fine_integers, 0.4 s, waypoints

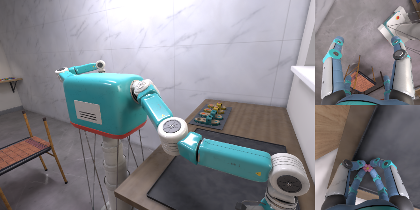R -218 -799 16, -1 -1 -100, 95 -31 0, 18, tips 0 -16 122, 17 0 122, 0 16 123, -16 0 123. L 340 376 187, 0 0 -100, 0 -100 0, 126, tips 0 73 123, 73 0 123, 0 -73 123, -73 0 123. Base. Camera -613 -705 509, 81 48 -33, 50 -87 -5
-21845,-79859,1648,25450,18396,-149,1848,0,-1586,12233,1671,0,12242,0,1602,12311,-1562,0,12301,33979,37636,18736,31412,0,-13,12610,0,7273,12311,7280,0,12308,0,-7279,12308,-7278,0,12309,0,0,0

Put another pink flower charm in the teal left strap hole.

-21522,-79714,3458,25452,18398,-152,355,0,-1285,12090,1123,0,12020,0,954,12042,-926,0,12036,33982,37633,18736,31412,-1,-10,12610,0,7273,12311,7281,0,12308,0,-7281,12308,-7279,0,12308,-12,-3,-4
